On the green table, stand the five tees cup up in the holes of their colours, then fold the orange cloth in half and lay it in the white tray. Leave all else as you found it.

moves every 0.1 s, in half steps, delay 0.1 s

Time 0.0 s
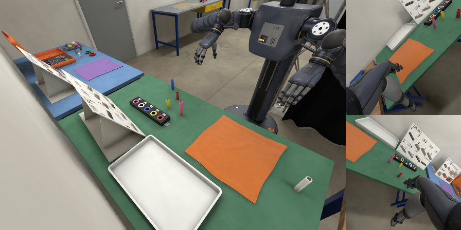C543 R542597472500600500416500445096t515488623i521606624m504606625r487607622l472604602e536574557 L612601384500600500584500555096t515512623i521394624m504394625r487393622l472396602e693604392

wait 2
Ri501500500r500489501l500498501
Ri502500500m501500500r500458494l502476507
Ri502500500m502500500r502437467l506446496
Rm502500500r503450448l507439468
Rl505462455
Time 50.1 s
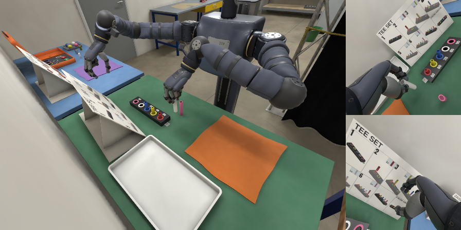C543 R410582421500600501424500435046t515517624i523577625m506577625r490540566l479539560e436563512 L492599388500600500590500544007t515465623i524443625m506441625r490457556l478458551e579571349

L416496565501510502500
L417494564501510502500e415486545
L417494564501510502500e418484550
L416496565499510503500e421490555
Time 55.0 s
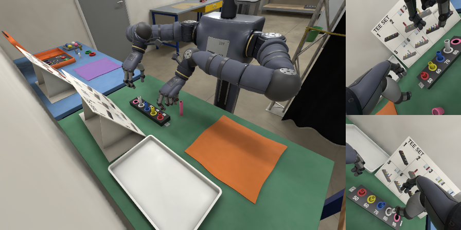C543 R453595415500600500439500421046t515517624i523577625m506577625r490540566l479539560e436566507 L490609388497600498585503553045t515483624i524423625m506423625r490459566l479461559e573564351

R595528485502484499500 L582492432501480497500
R593528486502484499500 L582494432501478497500e600494486
R595528485499484498500 L583494433502478499500
R593528486499484498500 L583490433502480499500
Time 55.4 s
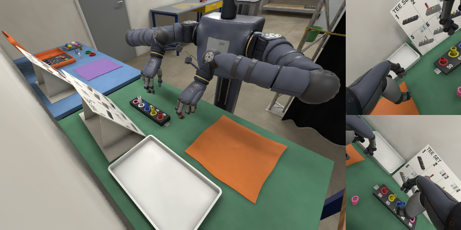C543 R475601412500600500449500414046t515517624i523577625m506577625r490540566l479539560e437568496 L509607373498600499575502566045t515483624i524423625m506423625r490459566l479461559e595564347

R591528487500486500500 L583490433501480497500
R587528488500490500500 L583492433501480497500e601496514
R574526489500492500500 L582494432499480498500
R558526491500494500500 L582492432500480500500
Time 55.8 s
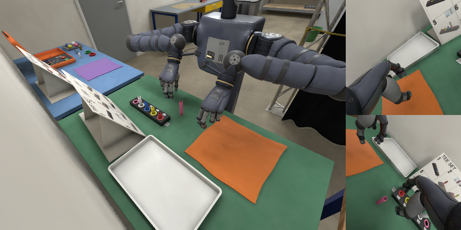C543 R494607409500600500458500409046t515517624i523577625m506577625r490540566l479539560e440571482 L528605358499600499564501577045t515483624i524423625m506423625r490459566l479461559e617564349

R537528495 L583492433502482499500
R521524499500498500500 L583492433501484497500
R509514499 L580492435499486498500
R503504501 L576492437500486500500
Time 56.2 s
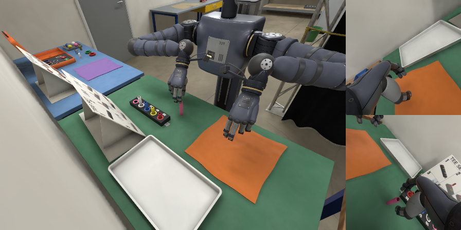C543 R502613408499600500460500408046t515517624i523577625m506577625r490540566l479539560e443574474 L546604343500600500553500585045t515483624i524423625m506423625r490459566l479461559e638566356

L569492444500490500500
L557494452500492500500
L542496466500494500500
L532498475499496498500
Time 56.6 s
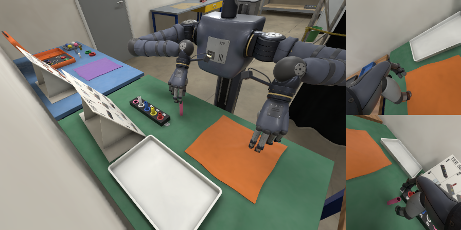C543 R502613408499600500460500408046t515517624i523577625m506577625r490540566l479539560e443574473 L561602331499600500546500589045t515483624i524423625m506423625r490459566l479461559e651566364

L515498486
L504498495
hold
hold
R500500500
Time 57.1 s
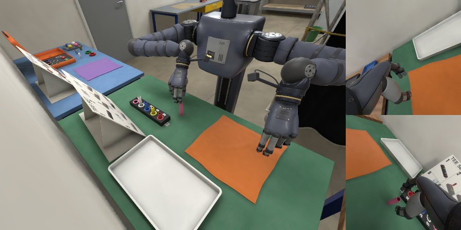C543 R502613408500600500460500408046t515517624i523577625m506577625r490540566l479539560e443574473 L564602328500600500545500589045t515483624i524423625m506423625r490459566l479461559e654566367

R500502500t500504500i500496500m500496500
R500512500t500512500i500488500m500488500
R500524500i500488500
R500530500t500510500i500488500m500488500
R500528500t500509500i500492500m500490500
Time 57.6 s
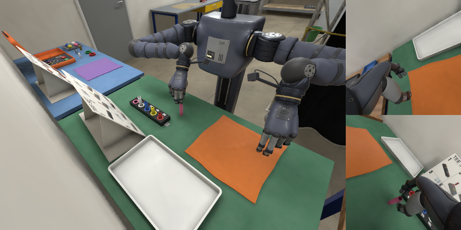C543 R502617408499600500460500408024t515527624i523566625m506566625r490540566l479539560e443576474 L564602328500600500545500589045t515483624i524423625m506423625r490459566l479461559e654566367

R500524500t500508500m500495500
R498516501t500502500i500496500m500496500
R498508501i500498499m500498499
Rt501508497i499495498m500494497r500500498l500500498
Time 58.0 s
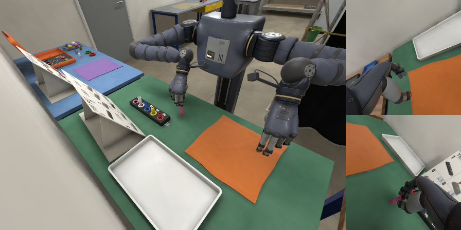C543 R502621408499600500460500408012t515533624i524559626m506560626r490540566l479539560e443579474 L564602328500600500545500589045t515483624i524423625m506423625r490459566l479461559e654566367

Rt502517494i499493497m500492496r500500497l501500497
Rt502519493i499493497
Ri499492498m499492497r500500497l501501497
Rm499491496r500500497
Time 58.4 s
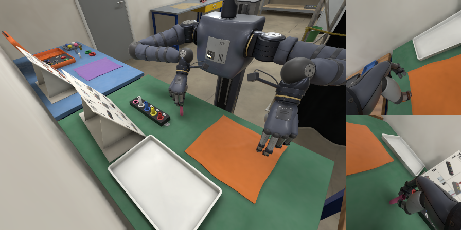C543 R502622408500600500460500408008t516535623i524558625m507558625r490540563l479539557e443579474 L564602328500600500545500589045t515483624i524423625m506423625r490459566l479461559e654566367

Ri498492497l500500498
Ri498491496r500500497l500500498
hold
Rt501516495r500501497l500501498
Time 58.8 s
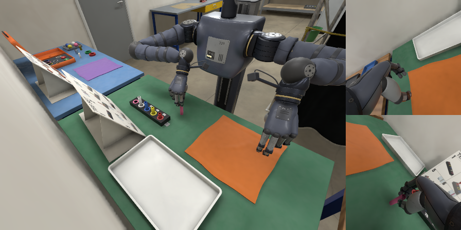C543 R502622408500600500460500408007t516535623i524558625m506558625r490540559l479540554e443579474 L564602328500600500545500589045t515483624i524423625m506423625r490459566l479461559e654566367

R500496500
R500482500
R500464500t501516494i498492497r499501499l500501499
R494444506
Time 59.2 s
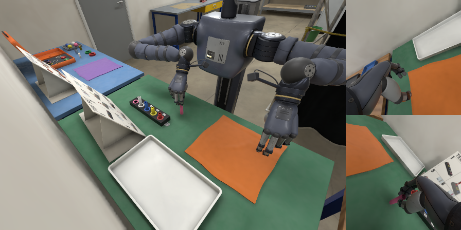C543 R502619408500600500460500408007t516535624i524558625m506558625r491541557l479540552e443578474 L564602328500600500545500589045t515483624i524423625m506423625r490459566l479461559e654566367

R486434516500502500500
R468436535500504500500r500501499l500501499
R450448555500506500500
R437468568502506499500
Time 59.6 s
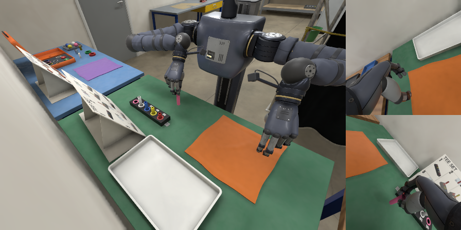C543 R497605413499600500458500409007t516535623i524558625m506558625r490542556l478542551e441570479 L564602328500600500545500589045t515483624i524423625m506423625r490459566l479461559e654566367

R430486573502506499500
R423496570500508500500
R419500563500508500500
R410500548500508500500
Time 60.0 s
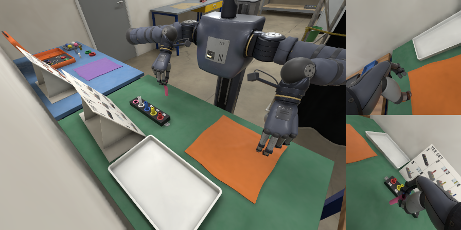C543 R480602428500600500453500412007t516535623i524558625m506558625r490542556l478542551e436568504 L563602329500600500545500589045t515483624i524423625m506423625r490459566l479461559e654566367

R403500533500508500500
R398500515502508499500
R396500500501508502500
R399504493501506502500
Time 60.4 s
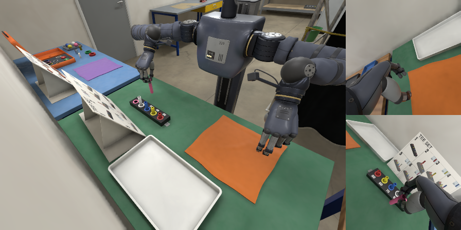C543 R458602434500600500448500415007t516535623i524558625m506558625r490542556l478542551e438570527 L564602329500600500545500589045t515483624i524423625m506423625r490459566l479461559e654566367

R405510492500506500500
R422520493498506501500
R440530495
R467534497
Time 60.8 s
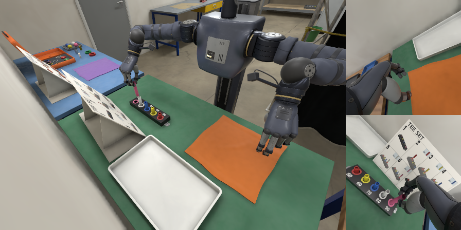C543 R439606433500600500445500417007t516535623i524558625m506558625r490542556l478542551e440571532 L564602329500600500545500589045t515483624i524423625m506423625r490459566l479461559e654566367

R487532499500502500500
R497520499
hold
hold
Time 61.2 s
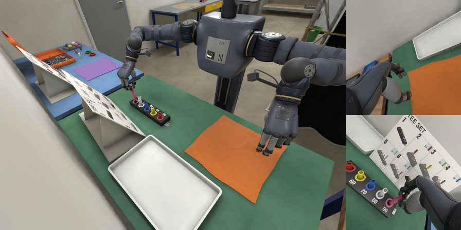C543 R436611432500600500444501417007t516535623i524558625m506558625r490542556l478542551e440573532 L564602328500600500545500589045t515483624i524423625m506423625r490459566l479461559e654566367

hold
R501506502495500503500
R502516503492500505500
R503520505
R502518503
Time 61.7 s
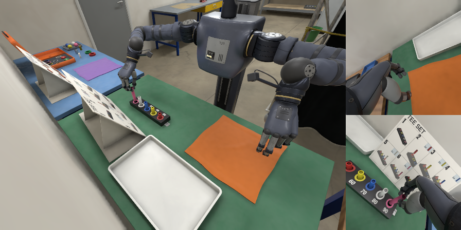C543 R436613432498600497444497417007t516535623i524558625m506558625r490542556l478542551e441574534 L564602328500600500545500589045t515483624i524423625m506423625r490459566l479461559e654566367

R500518500
R500522500
R500520500
R500516500
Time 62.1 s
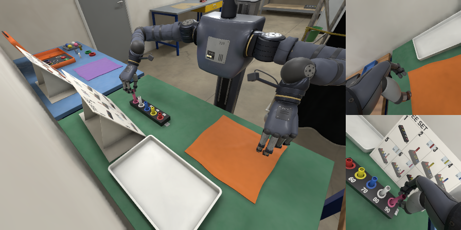C543 R437617433498600497444496417007t516535623i524558625m506558625r490542556l478542551e441575535 L564602328500600500545500589045t515483624i524423625m506423625r490459566l479461559e654566367

R500510500
R500506500
hold
hold
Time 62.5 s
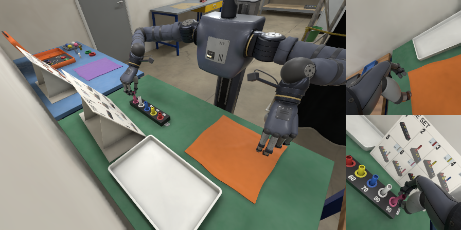C543 R436620433498600497444496417007t516535623i524558625m506558625r490542556l478542551e441576535 L564602329500600500545500589045t515483624i524423625m506423625r490459566l479461559e654566367

hold
Rt500508498i499496499m500496499
R500498500t500501500i500499500m500499500
R500496500t500498500i500501500m500501500
R500496500t500498500i500503500m500503500
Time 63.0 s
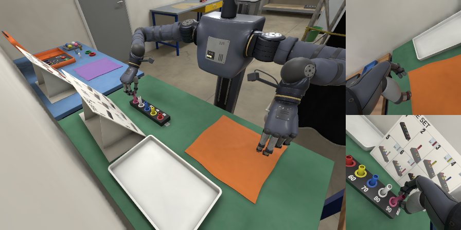C543 R436620433498600497444496417010t515534624i524558625m506558625r490542556l478542551e441576535 L564602329500600500545500589045t515483624i524423625m506423625r490459566l479461559e654566367

R500496500t500497500i500504500m500504500
R500494500t500492500i500509500m500509500r500499502l500499501
R500484500t500485500i500516500m500516500r500497503l501497503
R500470500r500499506l500498504
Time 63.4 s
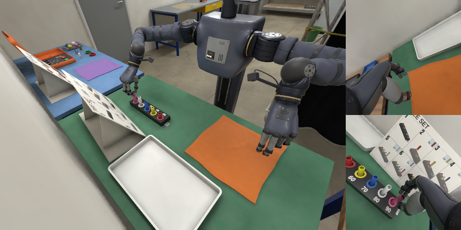C543 R436619433498600497444496417023t515528624i524566625m506566625r490542557l478542551e441576535 L564602329500600500545500589045t515483624i524423625m506423625r490459566l479461559e654566367

R500456500r500499504l500500505
R500446500i499503500r500500503l501499504
R501448502t500498500r500500502l501499504
R500456500r500500502
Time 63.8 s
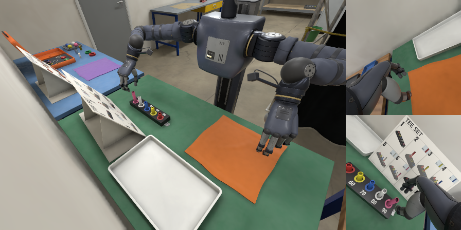C543 R436608433498600496444496417045t515517624i524577625m506577625r490540562l479539557e441573535 L564602328500600500545500589045t515483624i524423625m506423625r490459566l479461559e654566367

R500474500r500500502l500500502
Rr500500502
Rr500500502
R500500500
Li500499500
Lt500503501i499495501m500504498
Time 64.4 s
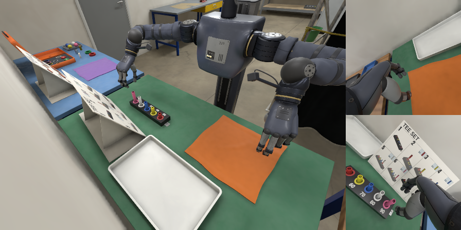C543 R436604433498600497444496417046t515516624i523577625m506577625r490540566l479539560e440572534 L564602329500600500545500589045t515483624i524423625m506423625r490459566l479461559e654566367

Lt500512502i496486502m499520487
Lt501521501i495481501m499528471
Lt501522498i495479497m500527458
Lt501517497i495486497m501513465
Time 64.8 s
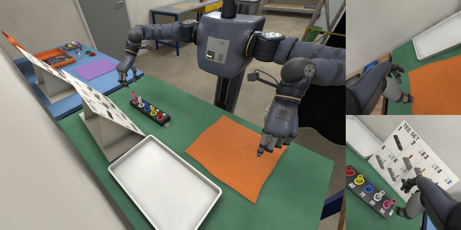C543 R436604433498600497444496417046t515516624i523577625m506577625r490540566l479539560e440572534 L564602329500600500545500589058t515500626i520405627m505448603r490459566l479461559e654566367

Lm501504480
Lm501500492
hold
Lm500500499
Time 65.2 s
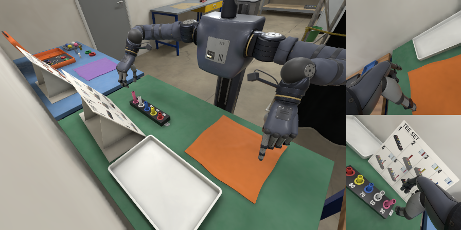C543 R436604433498600497444496417046t515516624i523577625m506577625r490540566l479539560e440572534 L564602329500600500545500589072t516512623i516395624m506456574r490459566l479461559e654566367

Rt500497501i500504501m500496498
Rt499488502i497514502m499480487
Rt500481501i495519501m499472472 Lt499500500
Rt500479499i494521498m500474459
Rt500483497i494514496m501487465
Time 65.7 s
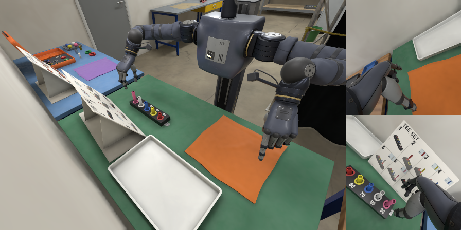C543 R436604433498600497444496417054t515505626i521591627m505557611r490540566l479539560e440572534 L564602329500600500545500589072t516513623i516395624m506456574r490459566l479461559e654566367

Rt500490498m501496483
Ri498503499m501498493
Rm500500496
hold
